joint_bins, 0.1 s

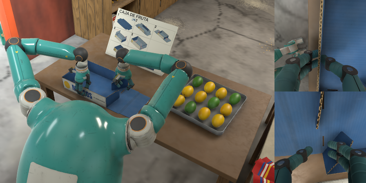R joints 137 52 -88 106 95 -78 8, 517 -22 859, 22 5 -97, 23 97 10, 32, tips 0 -25 145, 12 24 147, -12 24 146. L joints 131 77 -86 127 -75 82 62, 416 164 840, 0 -1 -100, 97 -26 0, 0, tips 0 7 144, 12 -6 146, -12 -6 146. Torso joints 309. Base. Camera -627 -400 1839, 74 19 -64, 29 -96 5

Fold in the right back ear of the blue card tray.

127 118 129 110 128 127 120 66 128 128 128 128 128 128 128 128 128 128 128 128 128 128 128 128 0 128 128 128 128 128 128 128 128 128 128 128 128 128
